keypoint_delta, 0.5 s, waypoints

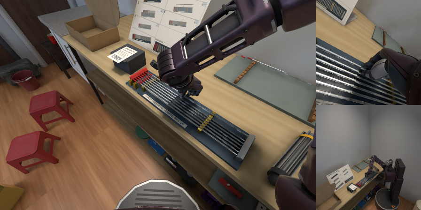R 97 354 324, -3 100 4, 82 0 58, 3, tips 13 30 105, 20 43 106, 5 47 105, -8 34 52, -18 34 47. Base. Head 2 52. Camera 1146, 0 79 62, 100 0 0

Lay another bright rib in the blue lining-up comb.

R500501500485500490514500510t500492500i500510499m500507500r500500502l501499502 B500500500
